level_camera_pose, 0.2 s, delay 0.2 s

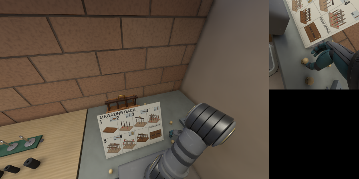R 279 658 286, 0 100 0, -73 0 69, 33, tips 13 16 104, 20 62 105, 5 62 105. Base. Camera 719, 0 61 79, 100 0 0
R570665321500600500427500569033t500500500i500500500m500500500 B500500500

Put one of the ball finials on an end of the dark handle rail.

R570673321500600500427500569033i500499500m500499500
